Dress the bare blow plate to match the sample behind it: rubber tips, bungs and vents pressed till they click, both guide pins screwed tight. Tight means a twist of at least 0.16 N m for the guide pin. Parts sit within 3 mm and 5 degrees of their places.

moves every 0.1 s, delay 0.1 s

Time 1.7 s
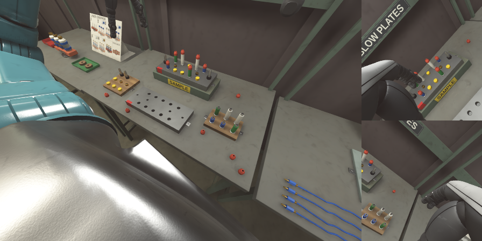C554 R533505298500600500565500576096t515488623i521606624m504606625e572480235 L458535367500600500434500424096t515512623i521394624m504394625e398539323 E541555

R501480500e499481498 L501479500e499478499
R501480501e499481499 L501480500e499478499
R501480501e499481499 L500480501e499478498
R500480500e499481499 L500480501e499478499
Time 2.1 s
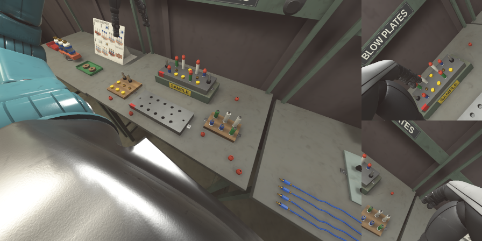C554 R535505300500600500565500576096t515488623i521606624m504606625e573481237 L460535369500600500435500424096t515512623i521394624m504394625e399538324 E541555

R500481500e500482500 L500482500e499480499
R500485501e502483501 L501485500e499483499
R501491501e502489501 L501491500
hold
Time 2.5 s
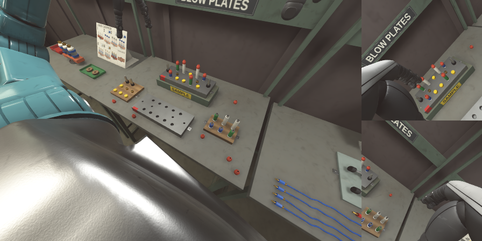C554 R536507302500600500565500576096t515488623i521606624m504606625e574482238 L461537370500600500434500424096t515512623i521394624m504394625e400538325 E541555

hold
hold
hold
hold
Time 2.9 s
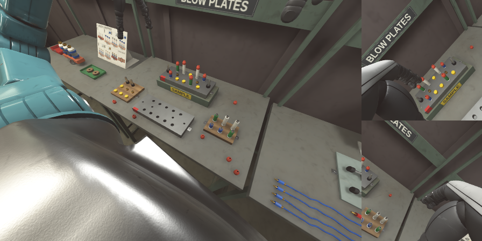C554 R537507302500600500565500576096t515488623i521606624m504606625e574482238 L461538370500600500434500424096t515512623i521394624m504394625e400538325 E541555

hold
B500503501
B501510502
L499500501 B501521505
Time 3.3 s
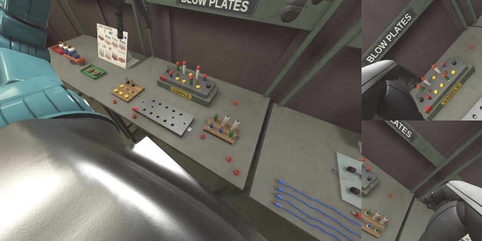C554 R537507302500600500565500576096t515488623i521606624m504606625e574482238 L461537370500600500435500424096t515512623i521394624m504394625e400538325 E541555

B502531507
B502541509
B503549511
B503555513
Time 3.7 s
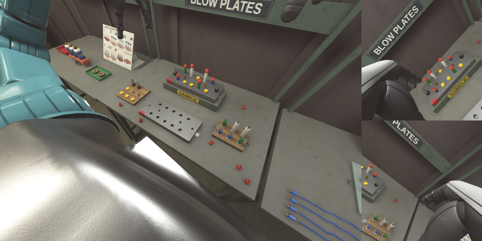C554 R537507302500600500565500576096t515488623i521606624m504606625e576482236 L461537370500600500435500424096t515512623i521394624m504394625e402538324 E541555

B503560514
B504564515
B504566516
B503567516
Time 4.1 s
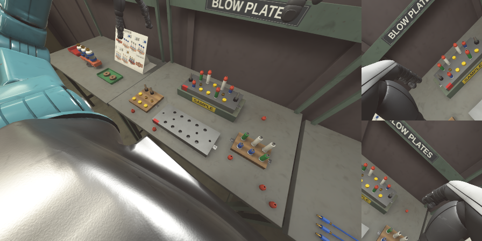C554 R537507302500600500565500576096t515488623i521606624m504606625e577482235 L461537370500600500435500424096t515512623i521394624m504394625e403538323 E541555

B503566515
B504563515
B503558514
B503552512
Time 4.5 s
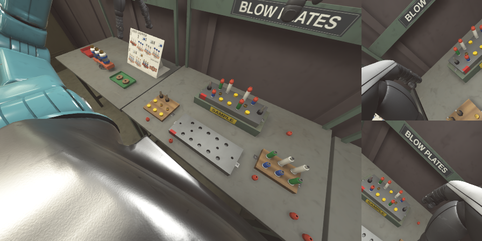C554 R537507302500600500565500576096t515488623i521606624m504606625e577482235 L461537370500600500434500424096t515512623i521394624m504394625e403538323 E541555

B503545510
B502537509
B501528507
B501518504
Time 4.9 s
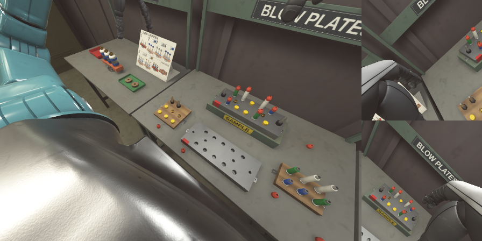C554 R537507302500600500566500576096t515488623i521606624m504606625e576482236 L461538370500600500434500424096t515512623i521394624m504394625e402538324 E541555

hold
hold
hold
hold
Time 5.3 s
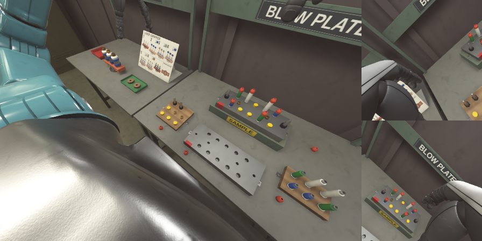C554 R537507302500600500566500576096t515488623i521606624m504606625e574482238 L461537370500600500434500424096t515512623i521394624m504394625e400538325 E541555

hold
hold
hold
hold
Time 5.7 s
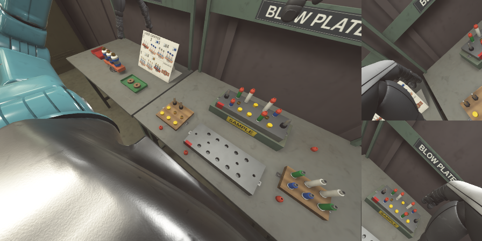C554 R537507302500600500565500576096t515488623i521606624m504606625e574482238 L461537370500600500434500424096t515512623i521394624m504394625e400538325 E541555

E493501
E471504
E438508
E406512
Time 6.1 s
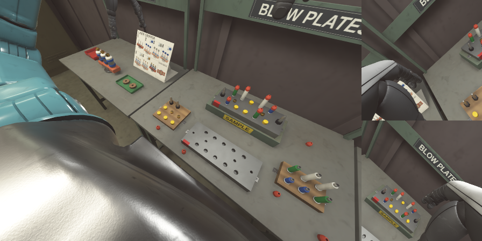C555 R532507304500600500560500580096t515488623i521606624m504606625e574482243 L453537368500600500440500420096t515512623i521394624m504394625e394537319 E537555

E386515
E384515
E400513
E432508
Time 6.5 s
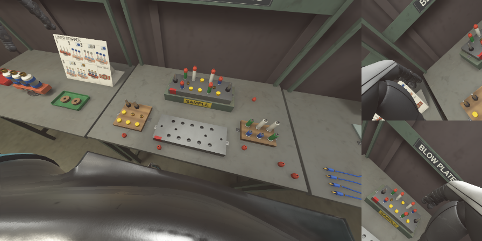C558 R496506313500600500518500598096t515488623i521606624m504606625e561481277 L396536333500600500482500402096t515512623i521394624m504394625e366536263 E510559

hold
hold
hold
hold
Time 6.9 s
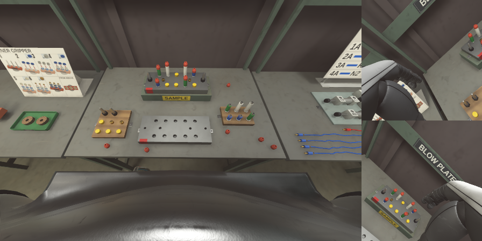C559 R482506311500600500500500600096t515488623i521606624m504606625e552480287 L380536314500600500500500400096t515512623i521394624m504394625e363536240 E500560

hold
hold
hold
hold
Li501500500
Li502500500m501500500
Li502500500m502500500
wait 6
Ri501500500
Ri502500500m501500500
Ri502500500m502500500
Rm502500500
hold
hold
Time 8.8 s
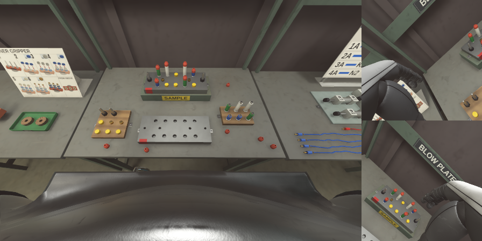C559 R482506311500600500500500600096t515488623i523605624m506606625e552480287 L380536314500600500500500400096t515512623i523394624m506394625e363536239 E500560

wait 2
R499501500
R497503499498500502500
R494506497496499504500
R491509495494498506500
R487513492491498508500
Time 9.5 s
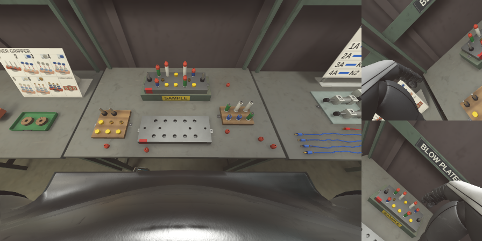C559 R481507310497600497500503600096t515488623i523606624m506606625e552481288 L380536314500600500500500400096t515512623i523394624m506394625e363536239 E500560

R483516488487498510500
R480517485484497513500
R478517481481498515500e503518515
R477516477478499517500e503521516
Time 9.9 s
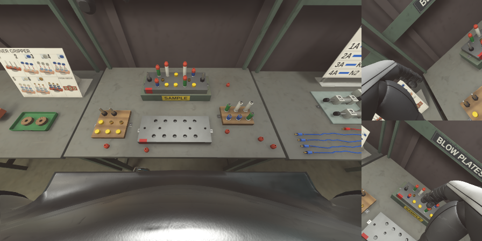C559 R473513305483597480495519598096t515488623i523606624m506606625e552487293 L380536314500600500500500400096t515512623i523394624m506394625e363536239 E500560

R476513472474500518500e503526518
R476509468469501519500e503531519
R478502466465502519500
R480494465461504519500
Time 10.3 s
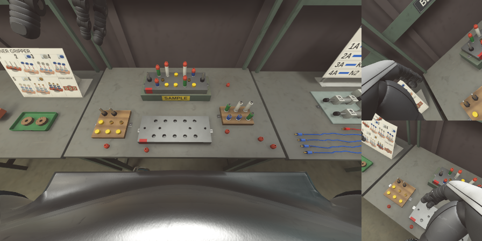C559 R462518292461575447485551585096t515488623i523606624m506606625e553497301 L380536314500600500500500400096t515512623i523394624m506394625e363536239 E500560

R484486466457505519500
R488477470452505517500
R494469477448506515500
R500462486444505513500
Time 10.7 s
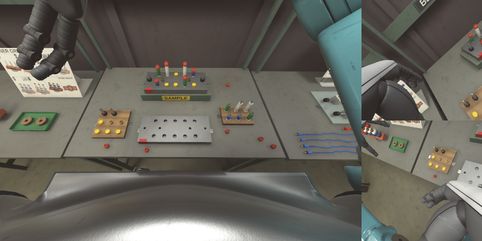C559 R454510277443520420471586542096t515488623i523606624m506606625e554514308 L380536314500600500500500400096t515512623i523394624m506394625e363536239 E500560

R507457498440504511500
R514456511437502508500
R520459526435500506500
R526464540433497505500
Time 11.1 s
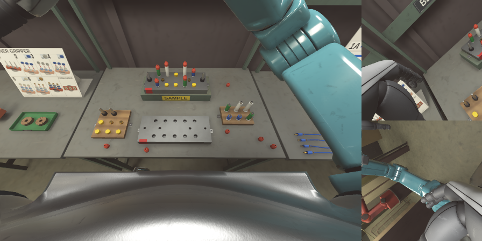C559 R457490276440447440457585468096t515488623i523606624m506606625e555536310 L380536314500600500500500400096t515512623i523394624m506394625e363536239 E500560

R531473553431494505500
R536486566431492505500
R542502577432491506500
R548519585433491509500
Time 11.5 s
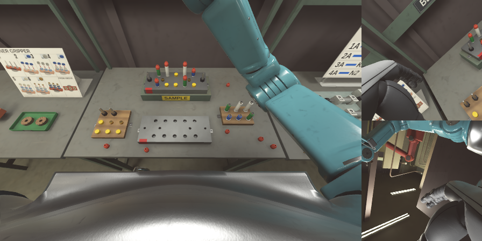C559 R469477300446416510459516410096t515488623i523606624m506606625e559560306 L380536314500600500500500400096t515512623i523394624m506394625e363536239 E500560

R554538589434493511500
R559557587437495511500
R563575580439498511500
R566589568442500512500
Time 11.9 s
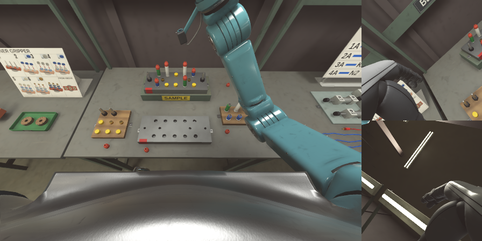C559 R492493338451451572472431434096t515488623i523606624m506606625e566583292 L380536314500600500500500400096t515512623i523394624m506394625e363536239 E500560

R565599551444501512500
R562604533446502511500
R559605516449503509500
R556602500452503508500e527515447
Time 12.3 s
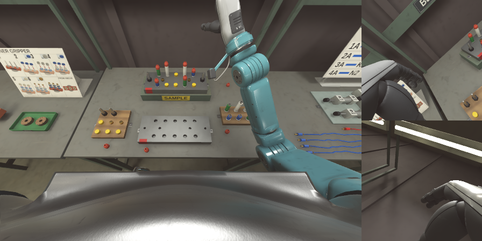C559 R518535361454512588487401507096t515488623i523606624m506606625e577598272 L380536314500600500500500400096t515512623i523394624m506394625e363536239 E500560

R554597486455504507500e526509448
R553589475458505503500e528503450
R554580466461505498500e532495455
R556568460465504493500e536487459
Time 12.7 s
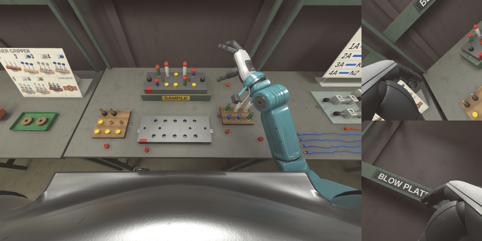C559 R541578356454560566499426567096t515488623i523606624m506606625e589602250 L380536314500600500500500400096t515512623i523394624m506394625e363536239 E500560

R558555457469503488500e538480464
R556540458474502485500e537476472
R550526462479500484500e534474479
R543516468483498484500e530473486
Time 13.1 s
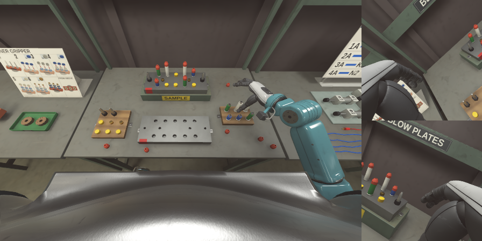C559 R565603337467588534495463593096t515488623i523606624m506606625e604595234 L380536314500600500500500400096t515512623i523394624m506394625e363536239 E500560

R537508473486496484500e526474490
R532503476488496486500e522476494
R526501480490496488500e518479496
R520499484491497490500
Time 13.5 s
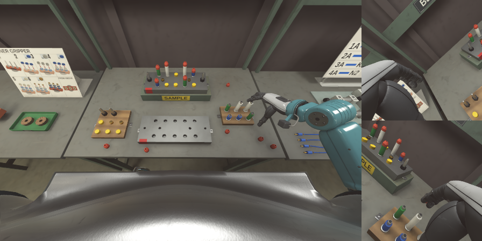C559 R582608323486598512486486598096t515488623i523606624m506606625e615584228 L380536314500600500500500400096t515512623i523394624m506394625e363536239 E500560

R516498487493497492500
R512498490495498494500
R508499493497498496500
R504499497498499498500
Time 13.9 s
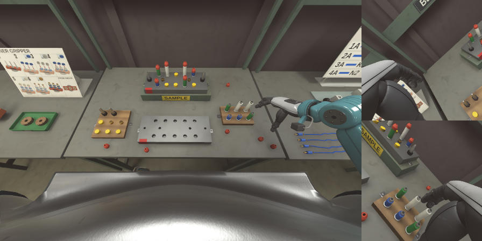C559 R590608317498600502481498598096t515488623i523606624m506606625e620578227 L380536314500600500500500400096t515512623i523394624m506394625e363536239 E500560

R501500499499500499500
R500500500
hold
hold
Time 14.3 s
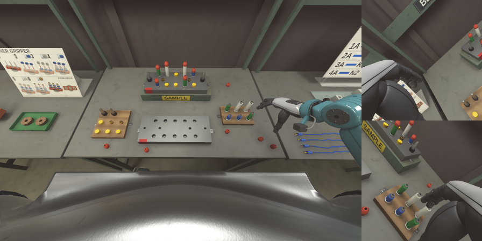C559 R591608316500600500480500598096t515488623i523606624m506606625e621576227 L380536314500600500500500400096t515512623i523394624m506394625e363536239 E500560

L503509500t500497501i500507501m500504500
L506519501t500491501i500512501m500509500
L510533501t500489501i501514500m500512500
L513543501t500488500i501511500m500512500
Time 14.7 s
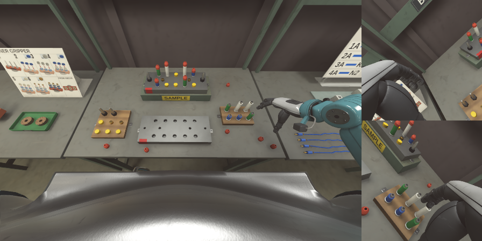C559 R591608316500600500480500598096t515488623i523606624m506606625e621576227 L382541314500600500500500400088t515506624i523405625m506400625e363539239 E500560

L516549501t500489500i500512500m500512500
L517551502t500488500i500513500m501512500
L517551502t500487500i500510500m501512500e508529488
L516551502t500489500m500506500e508526485
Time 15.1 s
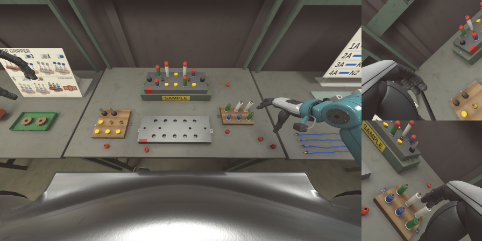C559 R591608316500600500480500598096t515488623i523606624m506606625e621576227 L388562315500600500500500400058t515491624i524421625m506416625e365553236 E500560

L516551501t500497500m500505500
L517552501t500497500m500504500
L517552501t500497500i500503500
L517552501t501485498i499508499m500507498
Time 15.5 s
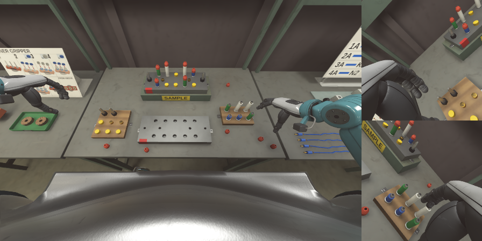C559 R591608316500600500480500598096t515488623i523606624m506606625e621577227 L395584315500600500500500400045t515484625i524424625m507423625e369563230 E500560

L516551501t500497500i500501500m500502500
L516551502t500503500i500497500m500499500
L516551502m500497501
L516551501
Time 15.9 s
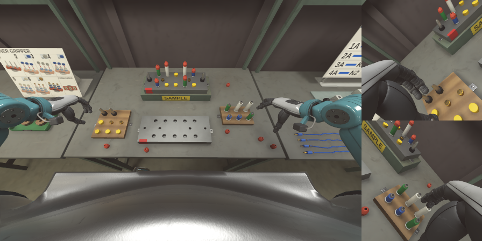C559 R591608316500600500480500598096t515488623i523606624m506606625e621576227 L402606316500600500500500400040t515480624i524425625m507425625e373571226 E500560

L516551501
L516551501500501500500
L516550502
L515547502
